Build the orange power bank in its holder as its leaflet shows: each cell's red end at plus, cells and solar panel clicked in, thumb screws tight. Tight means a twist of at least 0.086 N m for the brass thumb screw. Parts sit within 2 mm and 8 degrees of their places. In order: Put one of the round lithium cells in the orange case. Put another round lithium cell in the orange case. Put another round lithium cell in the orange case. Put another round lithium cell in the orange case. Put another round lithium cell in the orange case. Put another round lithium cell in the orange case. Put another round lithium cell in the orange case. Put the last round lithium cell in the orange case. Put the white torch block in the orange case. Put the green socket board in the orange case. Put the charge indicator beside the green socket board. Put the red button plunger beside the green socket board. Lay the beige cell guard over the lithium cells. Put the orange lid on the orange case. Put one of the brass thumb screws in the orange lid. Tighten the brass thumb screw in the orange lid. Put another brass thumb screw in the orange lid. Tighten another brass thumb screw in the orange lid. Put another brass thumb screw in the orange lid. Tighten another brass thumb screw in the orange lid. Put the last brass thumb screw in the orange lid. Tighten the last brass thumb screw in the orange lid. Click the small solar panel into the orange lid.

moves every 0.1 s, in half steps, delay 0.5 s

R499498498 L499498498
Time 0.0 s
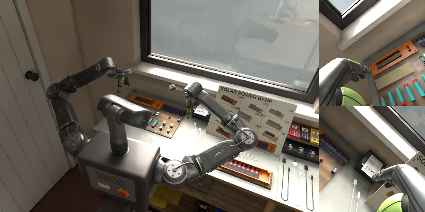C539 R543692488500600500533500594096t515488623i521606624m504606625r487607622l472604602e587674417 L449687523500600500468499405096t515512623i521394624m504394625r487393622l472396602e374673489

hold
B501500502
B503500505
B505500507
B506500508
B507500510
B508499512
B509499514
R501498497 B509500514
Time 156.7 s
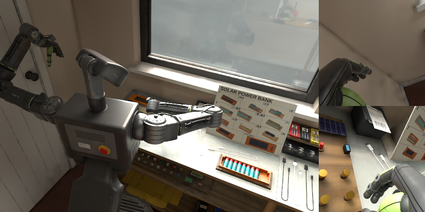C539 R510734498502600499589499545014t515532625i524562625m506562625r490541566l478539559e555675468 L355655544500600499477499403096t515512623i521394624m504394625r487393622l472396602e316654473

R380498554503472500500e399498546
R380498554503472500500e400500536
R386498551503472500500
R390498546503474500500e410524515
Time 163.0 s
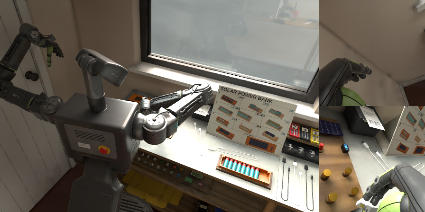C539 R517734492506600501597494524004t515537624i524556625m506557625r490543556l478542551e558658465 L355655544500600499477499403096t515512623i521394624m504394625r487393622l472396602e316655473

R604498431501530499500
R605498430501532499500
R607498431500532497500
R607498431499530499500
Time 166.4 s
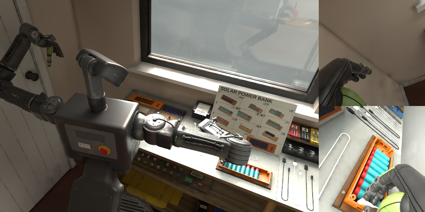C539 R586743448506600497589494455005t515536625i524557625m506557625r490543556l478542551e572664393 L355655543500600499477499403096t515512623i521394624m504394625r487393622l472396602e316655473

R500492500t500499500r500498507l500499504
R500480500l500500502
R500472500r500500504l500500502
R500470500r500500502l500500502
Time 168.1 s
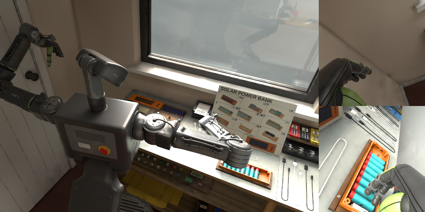C539 R586737448506600497589494455033t515516627i522581628m505547610r490541566l478540559e571664391 L355655543500600499477499403096t515512623i521394624m504394625r487393622l472396602e316655473

hold
hold
hold
hold
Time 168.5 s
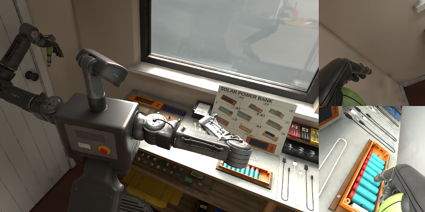C539 R586737448506600497589494455071t515488623i515605624m506544576r490540566l479539560e571664391 L355655543500600499477499403096t515512623i521394624m504394625r487393622l472396602e316655473

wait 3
R489488511500494500500t500508502i500493502
R475478529500486500500t500516502i500484500
R454482553500474500500i500485498
R436492571501464501500i500489494
R425500583500458503500i501488483
R420500590500456503500i501489485
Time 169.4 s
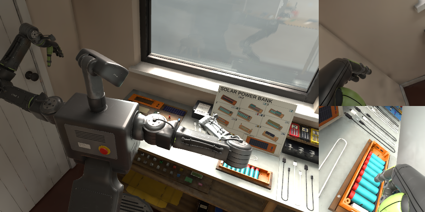C539 R585736449506600497590494456070t515489623i515604624m506544574r490540566l479539560e571664391 L355655543500600499477499403096t515512623i521394624m504394625r487393622l472396602e316655473

R419500591500454503500t500487498i501490490
R418498590500454503500t500500499i500499500
R416498591500454503500t501521499i501491496m500500497r500500498l500500498e497492606
R418498590500454503500t500506499i500497499m500499500r500500501l500500499e487490605
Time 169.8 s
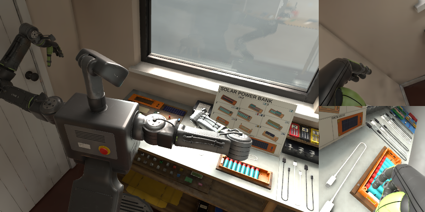C539 R572734463506600499598494479043t515505627i515583618m506544574r490540566l479539560e574663404 L355655543500600499477499403096t515512623i521394624m504394625r487393622l472396602e316655473

R418498590500454503500t500502494r500500501l500500501e480490601
R418500590500454503500t501501487m500500502l500500501e474496595
R419498591500454503500t501510482e470492591
R420496590500454503500t501510486
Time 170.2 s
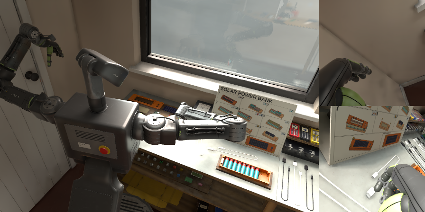C539 R554734483504600500599496514039t515505625i516574609m506544574r490540565l479539559e574662426 L355655543500600499477499403096t515512623i521394624m504394625r487393622l472396602e316654473

R419498589501454501500t500506498i501497499m500500499r500500499
R420502587500454500500t500510501i502487495m500500497r500500497l500500498
R422498589500454500500t500502498i500498499m500500499r500500499l501500500e455494568
R422502586500456503500t501509494i501494498m500500498r500500499l500500499e455492563
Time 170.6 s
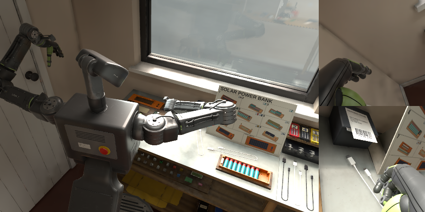C539 R536734503503600500588498547028t516514614i517572608m506543575r490540566l479539560e569660447 L355655544500600499477499403096t515512623i521394624m504394625r487393622l472396602e316655473

R433516574500462503500t502516491i502491497m500500497r500500497l501500497
R444528563501468501500t500497500i499507502m500500502r500500501l500500501
R464536543501478501500i498510503m500500502
R478532526501486501500r500500502l500500502
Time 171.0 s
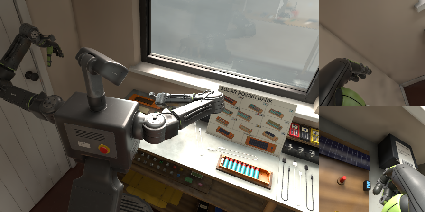C539 R518735523503600500567498574014t516524609i518564605m506543573r490540564l479539559e559659464 L355655544500600499477499403096t515512623i521394624m504394625r487393622l472396602e316654473

R493518510m500500501r500500501l500500501
R500506500
hold
hold
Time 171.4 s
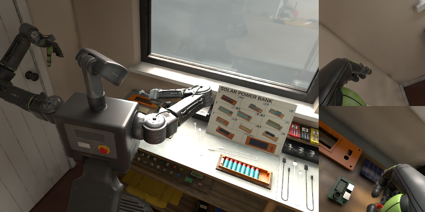C539 R505740537502600499547500588014t517526605i517568607m506543573r490540565l479539559e550662474 L354655544500600499477499403096t515512623i521394624m504394625r487393622l472396602e316654473

hold
hold
R503498497
R504498496
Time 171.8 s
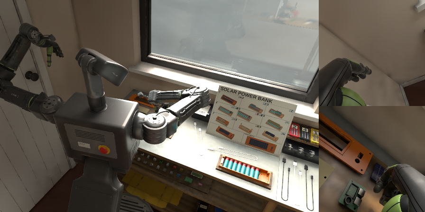C539 R504743539502600500545500589021t517522606i517572607m506543574r490540566l479539560e549664475 L355655544500600499477499403096t515512623i521394624m504394625r487393622l472396602e316654473

hold
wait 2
R492508511500498500500
R483520523
R483528520e472518523
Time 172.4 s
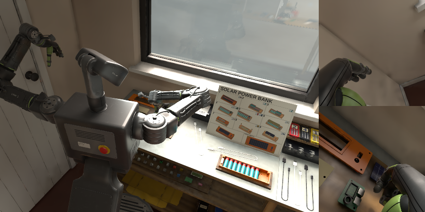C539 R504743539502600500545500589021t517522606i517572607m506543574r490540566l479539560e549664475 L354655544500600499477499403096t515512623i521394624m504394625r487393622l472396602e316654473

R490528513e483512514
R496516504 Le501502501
hold
R501496499
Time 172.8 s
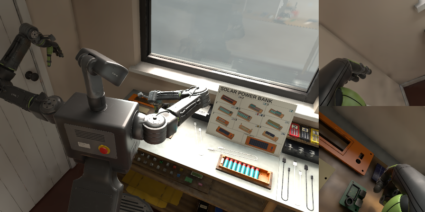C539 R503745541502600499544500590021t517522606i517572607m506543574r490540566l479539560e547666477 L355655544500600499477499403096t515512623i521394624m504394625r487393622l472396602e316654473

hold
Rt500505500i500495500
hold
hold
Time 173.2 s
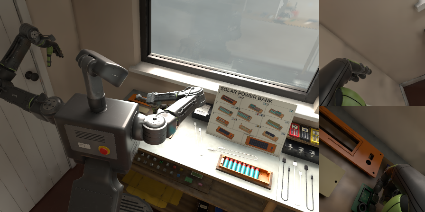C539 R501749543502600500544499590021t517522606i517572607m506543574r490540566l479539560e544667479 L354655544500600499477499403096t515512623i521394624m504394625r487393622l472396602e316654473

Rt500499500i500500501
Rt500500499i500498499m500500499r500500499l500500499
Rt500501499i501496498m500500497r500500497l501500497
hold
